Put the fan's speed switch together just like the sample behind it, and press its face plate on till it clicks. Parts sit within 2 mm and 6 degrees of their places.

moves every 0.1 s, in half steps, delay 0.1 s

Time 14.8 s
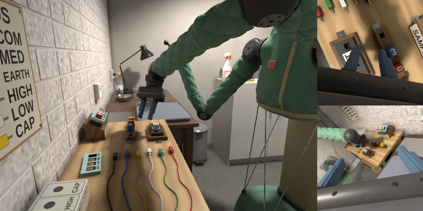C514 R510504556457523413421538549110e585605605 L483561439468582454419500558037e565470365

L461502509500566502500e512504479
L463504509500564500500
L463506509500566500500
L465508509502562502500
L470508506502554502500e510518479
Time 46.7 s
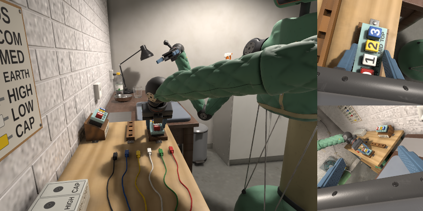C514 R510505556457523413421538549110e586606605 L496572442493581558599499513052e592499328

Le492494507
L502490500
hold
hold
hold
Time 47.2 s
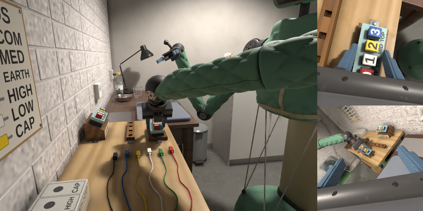C514 R510504556457523413421538549110e585606605 L496571442493582557599500513052e592496328

L502498500
L502502500
hold
L502502498500500500511
hold
hold
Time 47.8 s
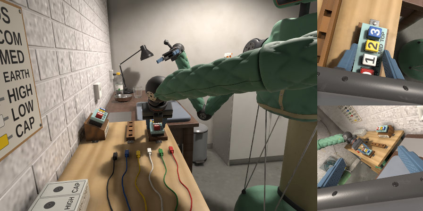C514 R510504556457523413421538549110e585606605 L496572442492581558599500513056e592497328

L504498500
L504496500
L502484500
L502470500
L506450500500498500500
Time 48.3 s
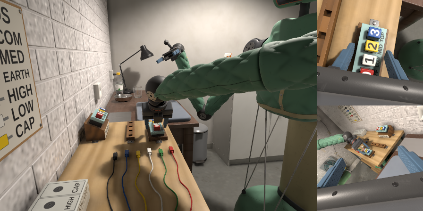C514 R510505556457523413421538549110e585606605 L496570442492581558599500513063e592495328

L510432497500492500540
L520422496500478502540
L534424497500464500540e535438479
L544426497500454500540e541422481
L548436494500450500524
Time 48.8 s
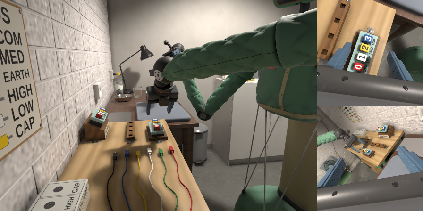C514 R510504556457523413421538549110e585606605 L501552442481581555594500533097e601480323

L538458495500460500500
L524478496500476500500
L512492497500488500500
L504496498
hold
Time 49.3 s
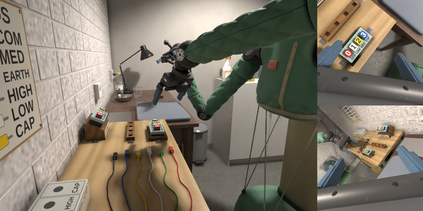C514 R510505556457523413421538549110e585606605 L508544441467581548583501556110e606470321

hold
hold
hold
hold
hold
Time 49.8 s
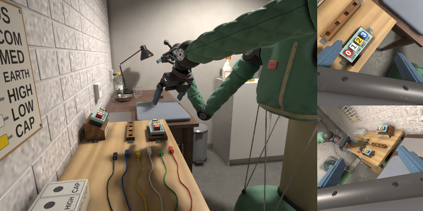C514 R510504556457523413421538549110e585606605 L508544441467581548583501556110e606470321

hold
hold
hold
hold
hold
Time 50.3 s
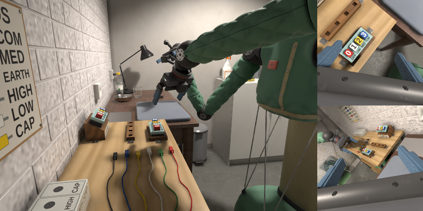C514 R510505556457523413421538549110e585606605 L508544441467581548583501556110e606470321

done
